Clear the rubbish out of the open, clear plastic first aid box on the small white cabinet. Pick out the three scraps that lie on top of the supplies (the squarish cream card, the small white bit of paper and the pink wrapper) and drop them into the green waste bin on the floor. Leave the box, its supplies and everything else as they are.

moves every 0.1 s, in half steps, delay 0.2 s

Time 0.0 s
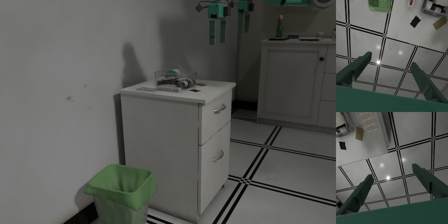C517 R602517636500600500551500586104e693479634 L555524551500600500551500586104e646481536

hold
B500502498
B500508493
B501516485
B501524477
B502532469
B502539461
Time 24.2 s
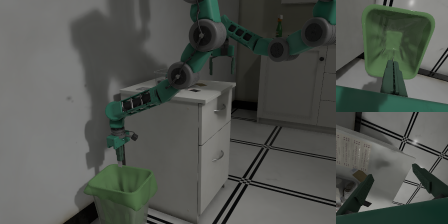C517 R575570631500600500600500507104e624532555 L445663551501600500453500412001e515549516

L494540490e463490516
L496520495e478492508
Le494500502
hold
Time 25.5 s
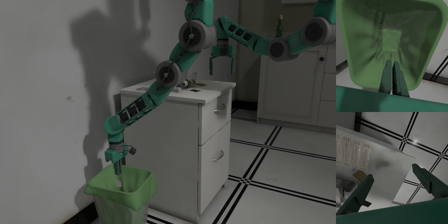C517 R575570631500600500600500507104e624531555 L443674549500600500453500412009e508548519

L500500500500500500539
hold
hold
hold
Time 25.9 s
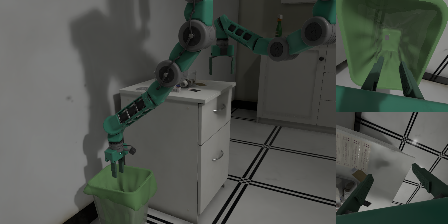C517 R575570631500600500600500507104e624531555 L443674549500600500453500412049e508548519

hold
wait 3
L503488503
L505472506
L509454511
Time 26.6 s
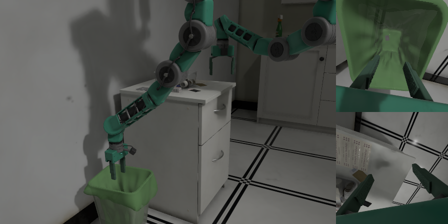C517 R574570631500600500600500507104e624532555 L443674549500600500453500412061e508548519

L513440515
L516420518500494500500
L518404524500486500500
L521392524499480498500
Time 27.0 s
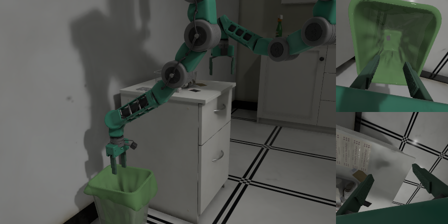C517 R575570631500600500600500507104e624531555 L445664551500600500453500412061e517548516

L524386527499476498500
L522384529500474497500
L522384529502470499500
L521384527500468500500
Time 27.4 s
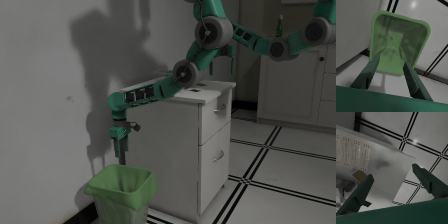C517 R575570631500600500600500507104e624531555 L449643556500600500466500406061e527545511

L524384527499468498500
L524384527499466498500
L522384529500466497500
L522382529500464497500
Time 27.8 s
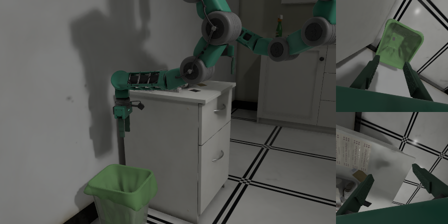C517 R575570631500600500600500507104e624531555 L453624560499600500483500401061e531543509

L524382527499462498500
L524384527500462500500
L524386527499462498500
L525384532499462498500
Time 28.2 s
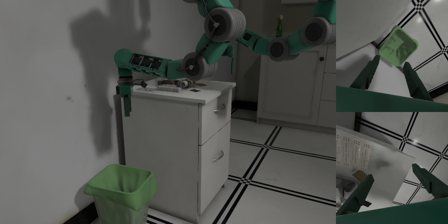C517 R574570631500600500600500507104e624531555 L457601566500600500507500400061e532539508

L526384536499462498500
L534390542500464500500
L543398550502464499500
L554412562500464497500
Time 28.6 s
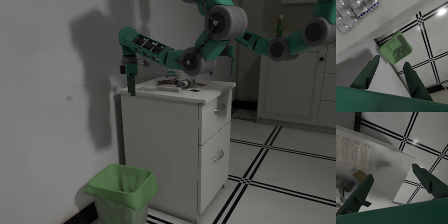C517 R574570631500600500600500507104e624531555 L463576572500600500534500406061e530534510

Re500502500 L560426572499466498500e484462527
L568442582499468498500e483468533
L572460586500468500500e486480536
L577480589500470500500e487492540
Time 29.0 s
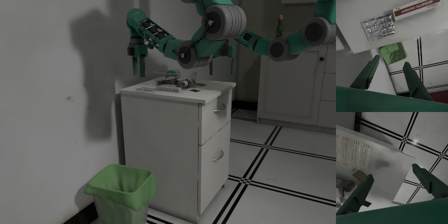C517 R574570631500600500600500507104e624532555 L473559584500600500555500416061e527527515

L580494592500472500500e490494546
L580504592502476499500e494494548
L578512591502478499500e496490548
L574514586502484499500e499496551
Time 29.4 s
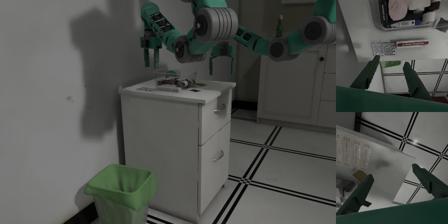C517 R575570631500600500600500507104e624532555 L488556602500600499570500429061e525526523

L571514582502490499500e500500552
L559512571
L547508557
L534508542
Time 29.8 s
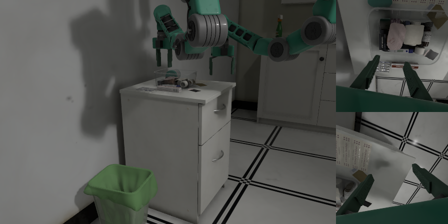C517 R575570631500600500600500507104e624532555 L500558616500600499577500436061e525525531

L524506527500500500500
L512504514
hold
L500500500
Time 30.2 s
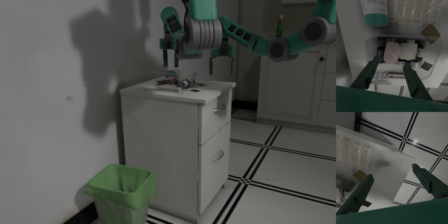C517 R575570631500600500600500507104e624532555 L508559626500600499577500436061e525525538

hold
hold
L500508500
L500518500
L500530500
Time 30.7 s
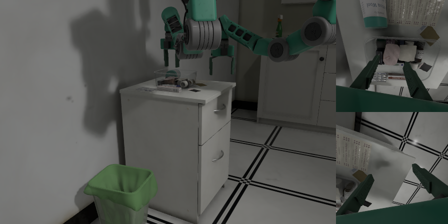C517 R575570631500600500600500507104e624532555 L508559626500600500577500436061e525525538

L498536501501498502500
L500544500
L498546501
L500544500
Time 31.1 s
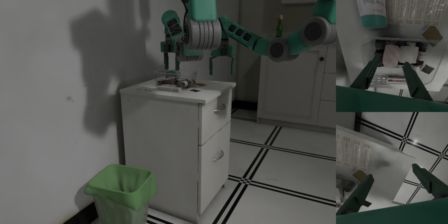C517 R574570631500600500600500507104e624532555 L508565626500600500578500437061e526529537

L498538501
L500528500
L500520500
hold
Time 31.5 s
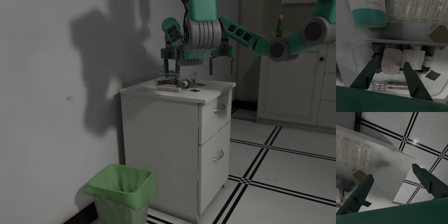C517 R575570631500600500600500507104e624532555 L508574626500600500578500437061e526533536

hold
L500500500
L500500500502500499487
hold
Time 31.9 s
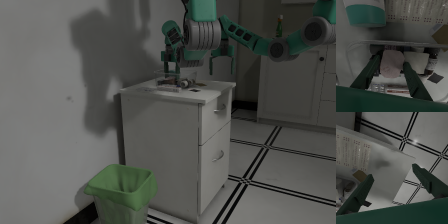C517 R575570631500600500600500507104e624532555 L508575626500600500578500437061e526533536

hold
hold
hold
hold
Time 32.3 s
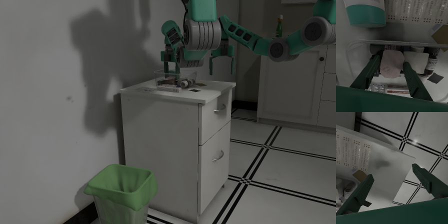C517 R574570631500600500600500507104e624532555 L508575626500600501578500437060e526533535

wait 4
L500500500500500500490
L500500500500500500490
L500500500500500500490
hold
L500500500500500500490
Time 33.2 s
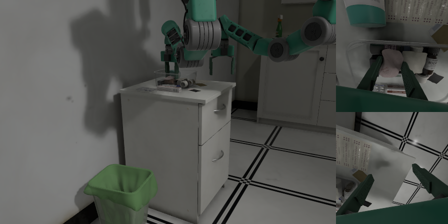C517 R575570631500600500600500507104e624532555 L508575626500600501578500437047e526533535

L499500498500500500492
hold
hold
hold
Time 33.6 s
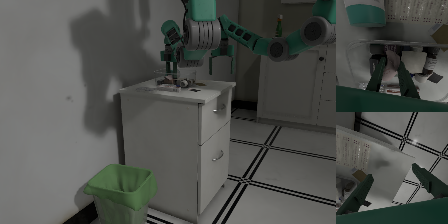C517 R575570631500600500600500507104e624532555 L508575626500600501578500437030e526533535

hold
L501502502500500500490
L501504502500500500490
L500504500500500500490
L500502500500500500490
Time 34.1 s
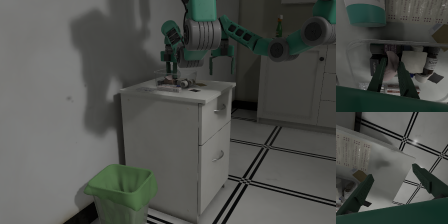C517 R575570631500600500600500507104e624532555 L508575626500600501578500437026e526533535

L500500500500500500491
L500500500500500500494
L500500500500500500495
hold
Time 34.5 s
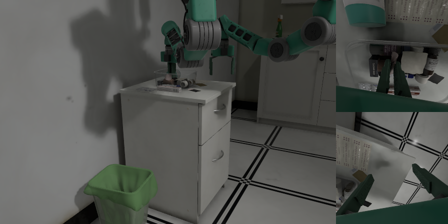C517 R575570631500600500600500507104e624532555 L508576626500600501578500437008e526533535

hold
hold
hold
L500490500
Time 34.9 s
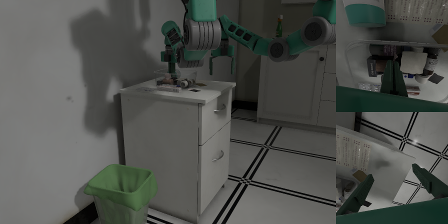C517 R575570631500600500600500507104e624532555 L508576626500600501578500437002e526533535

L500478500
L500464500
L500454500
L500442500
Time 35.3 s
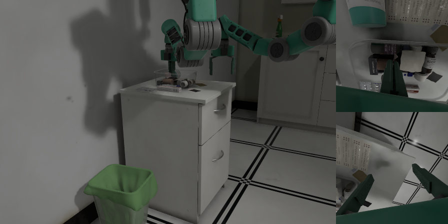C517 R575570631500600500600500507104e624532555 L508572626500600501578500437002e526532536

L500436500
L500438500
L500448500
Re500502500 L500458500e500468506
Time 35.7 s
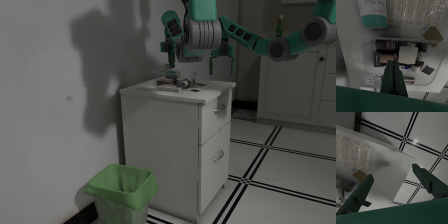C517 R575570631500600500600500507104e624532555 L508562626500600501578500437002e525529537

Re500504500 L500468500e500470503
L500482500
hold
hold
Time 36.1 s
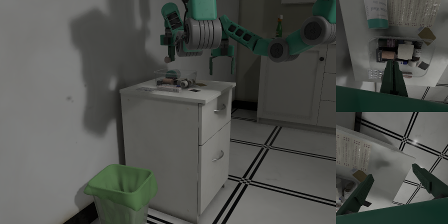C517 R575570631500600500600500507104e624532555 L508554626500600501578500437002e525522538

L492500491
L482500479
Re500502500 L466502461e497496466
L456502446
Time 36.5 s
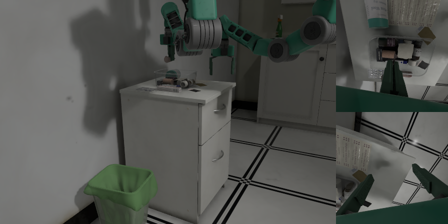C517 R575570631500600500600500507104e624532555 L507554625500600501578500437002e525522537

L441504429
L429504418
L423504411
L419506406498500501500e504512446
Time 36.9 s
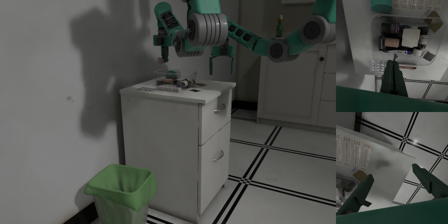C517 R574570631500600500600500507104e624533555 L496555612500600501578500437002e525522527

Re500498500 L418512405e507522449
L419522406e510520454
L423536408
L427552412
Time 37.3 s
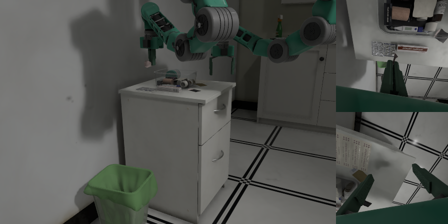C517 R575570631500600500600500507104e624532555 L481557594500600501578501437002e526526517

L432570418e518522469
L437580427
L446596438
L454604447
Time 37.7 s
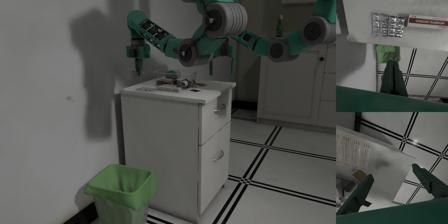C517 R574570631500600500600500507104e624533555 L467569578500600500578500437002e529530510

L463612458
L467614465
L473620468
L475620471
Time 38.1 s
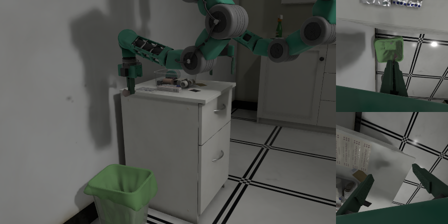C517 R575570631500600500600500507104e624533555 L460587570500600500578500437002e531535509

L475620471
L475620471
L474622473
L474622473
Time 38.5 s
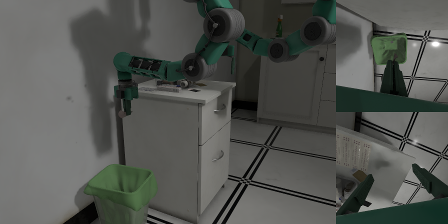C517 R575570631500600500600500507104e624533555 L455613563500600500578500437002e531542508

L474622473
L475620471
L475620471
L475620471
